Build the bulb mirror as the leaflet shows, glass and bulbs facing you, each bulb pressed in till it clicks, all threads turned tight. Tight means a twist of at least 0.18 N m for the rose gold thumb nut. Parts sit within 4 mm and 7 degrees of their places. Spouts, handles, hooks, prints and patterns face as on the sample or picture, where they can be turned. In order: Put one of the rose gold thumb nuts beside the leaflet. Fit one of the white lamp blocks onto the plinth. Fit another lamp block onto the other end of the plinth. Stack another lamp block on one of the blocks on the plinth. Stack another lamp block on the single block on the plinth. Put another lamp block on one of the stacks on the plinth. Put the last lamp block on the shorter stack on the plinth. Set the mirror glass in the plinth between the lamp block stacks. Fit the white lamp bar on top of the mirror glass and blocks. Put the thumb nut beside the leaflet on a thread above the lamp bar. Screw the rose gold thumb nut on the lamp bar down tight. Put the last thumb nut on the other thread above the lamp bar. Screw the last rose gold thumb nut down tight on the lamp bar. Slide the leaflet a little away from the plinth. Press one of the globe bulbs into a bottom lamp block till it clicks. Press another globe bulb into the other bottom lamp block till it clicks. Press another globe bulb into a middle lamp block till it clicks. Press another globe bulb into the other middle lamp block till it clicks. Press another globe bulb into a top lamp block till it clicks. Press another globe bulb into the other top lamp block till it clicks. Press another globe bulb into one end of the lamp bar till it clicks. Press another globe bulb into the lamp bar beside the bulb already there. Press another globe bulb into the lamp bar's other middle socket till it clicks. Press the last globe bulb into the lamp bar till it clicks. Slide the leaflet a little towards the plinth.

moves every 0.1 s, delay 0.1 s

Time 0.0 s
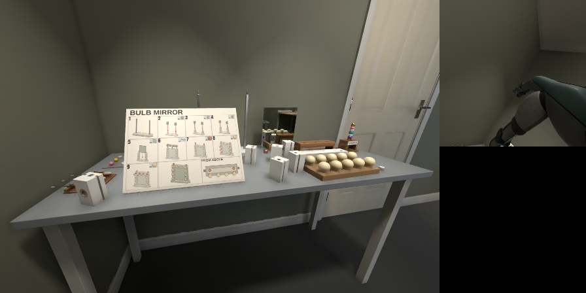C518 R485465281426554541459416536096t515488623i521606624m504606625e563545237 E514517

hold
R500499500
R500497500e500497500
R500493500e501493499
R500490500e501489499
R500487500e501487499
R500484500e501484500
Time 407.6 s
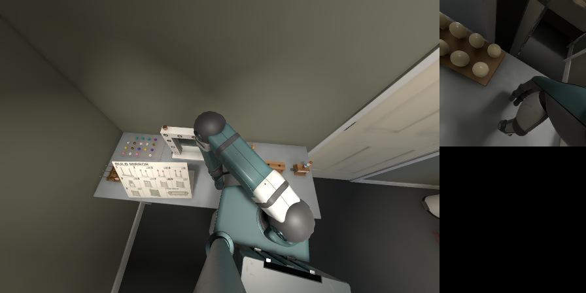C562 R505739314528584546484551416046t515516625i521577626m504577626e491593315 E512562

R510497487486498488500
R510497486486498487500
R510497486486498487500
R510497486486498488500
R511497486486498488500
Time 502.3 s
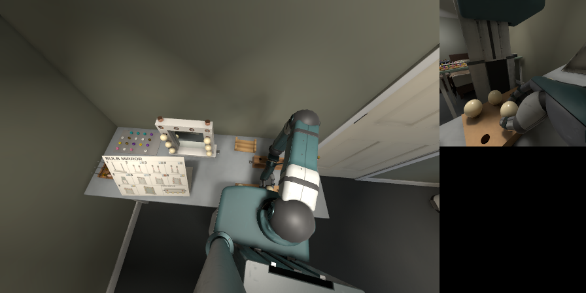C562 R574726299527565429412486454031t515523624i522570626m504569625e577611335 E512562

Ri499489497m501494498
hold
Rt502515497
Rt502516496
hold
Rt501517496
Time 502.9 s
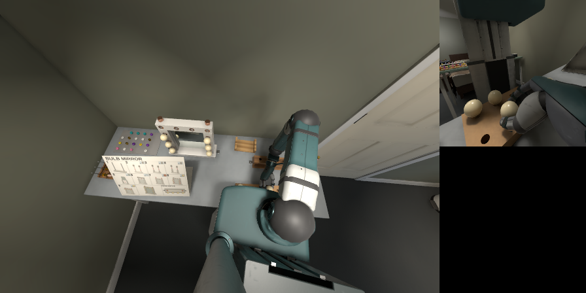C562 R574726299527565429412486454031t515523624i521569625m504569625e577611335 E512562

Ri499488497
Rm500494498
Rt502518496
R501498500
R501495500
R501490500t502519495i500487497m500493498
R500485499500500500500
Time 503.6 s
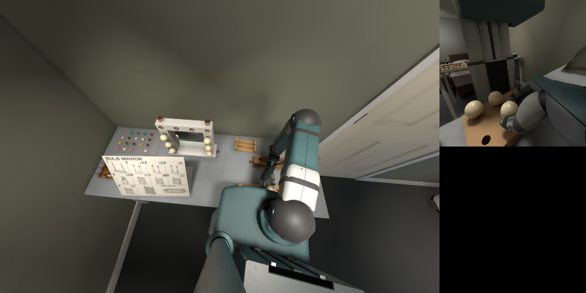C562 R574724299527565429412486454031t515524624i521569625m504569625e577610335 E512562

R500481499
R501478500
R501480500
R500486500
R500493500
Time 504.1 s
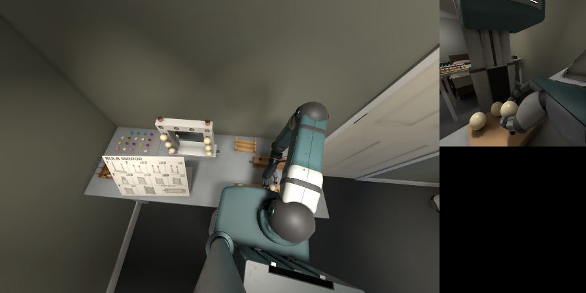C562 R574714299527565429412486454030t515524624i522569625m503569625e577601334 E512562

hold
hold
hold
R498498501501499499500
R494497502501497498500
R489495505503495497500
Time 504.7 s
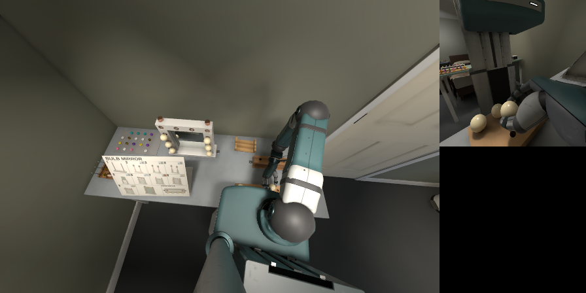C562 R574713299527565429412487454030t515524624i522569625m503569625e577599334 E512562

R483493507504492495500
R477490509506489494500
R472488511508488493500
R469487512509487492500
R467486512510487493500
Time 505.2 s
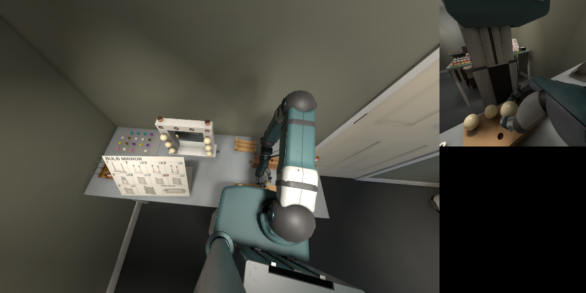C562 R564709304545568442421500439030t515524624i522569625m503569625e559589336 E512562

R467485513512487494500
R465484513513488495500
R464484513514489496500
R462483514515490497500
R460482515516491498500
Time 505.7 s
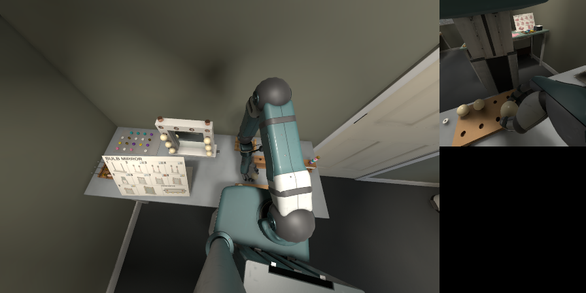C562 R545701312564571471438525425030t515524624i522569625m503569625e533573329 E512562

R458481515516492499500
R456481515517494501500
R456480514517495503500
R456480514517497504500
R455480515517499506500
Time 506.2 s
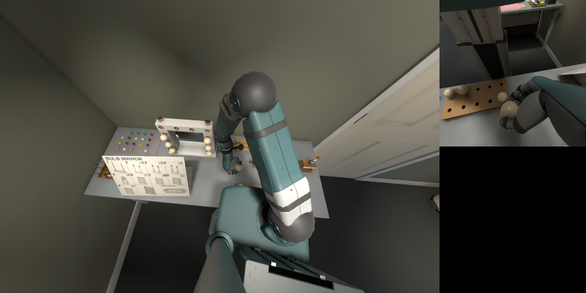C562 R522691320566575503449548429030t515524624i522569625m503569625e516558312 E512562

R456480515517500507500
R456480515516500509500
R456480515516501510500
R456481515515503511500
R456481515514504512500
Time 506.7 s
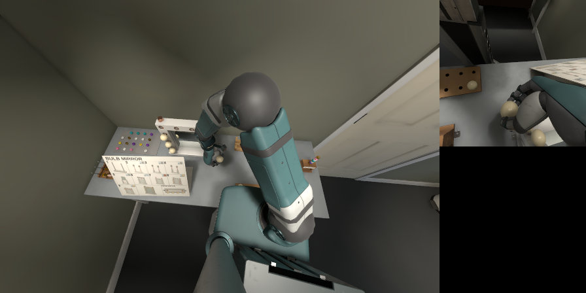C562 R496680329556578527442560446030t515524624i522569625m503569625e512548297 E512562

R457482515514504513500
R458484515513505513500
R459485515512505514500
R459487515511505514500
R460488515510506515500
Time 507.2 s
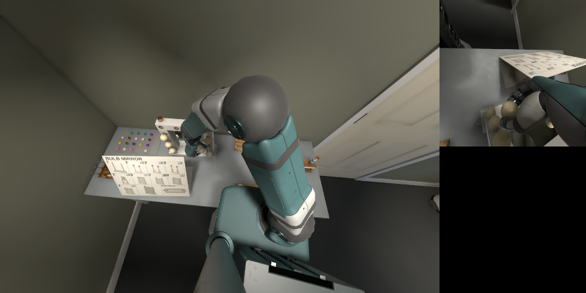C562 R470670338538581544422554468030t515524624i522569625m503569625e512544288 E512562

R459490513510505516500
R459491512510504516500
R459493510509504516500
R459494509508504517500
R459494509508504517500
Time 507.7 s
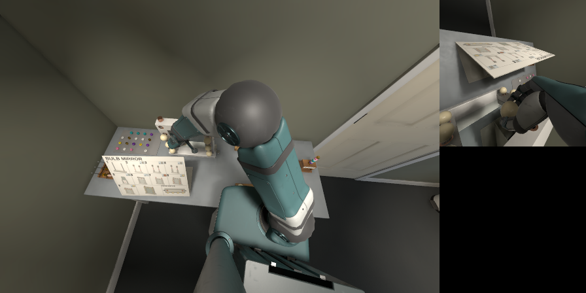C562 R449665345521582554408535482030t515524624i522569625m503569625e509545288 E512562

R459495509507504518500
R461496509506503518500
R463496508506503517500
R468496507505502515500
R475498506504501512500
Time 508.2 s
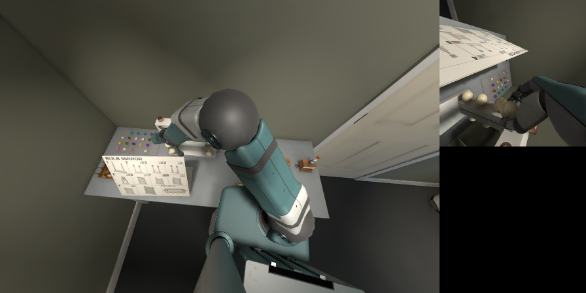C562 R426662351498577563400503492030t515524624i522569625m503569625e501551289 E512562

R483499504503501508500
R490499502501500505500
hold
R499500499500500501500
hold
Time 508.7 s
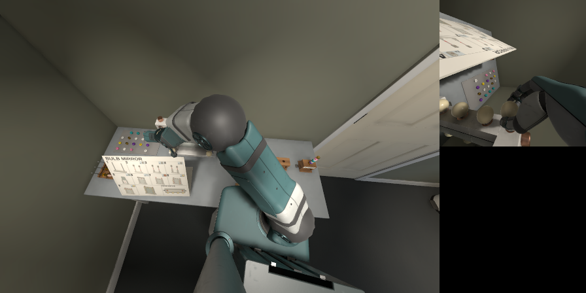C562 R419661353490575566400493493030t515524624i522569625m503569625e498554290 E512562

hold
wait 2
Rt501519495i498486496m501493498
R501500500
hold
hold
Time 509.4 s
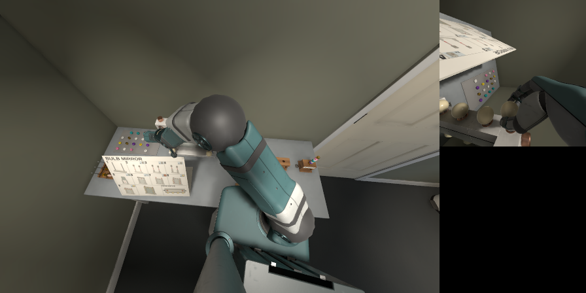C562 R419661353490575566400493493030t515524624i521569625m504569625e498554290 E512562

hold
Rt502528491i500481494m501491497
Rt502532489i500478493m501489496
Rt503533488
Ri499478492
hold
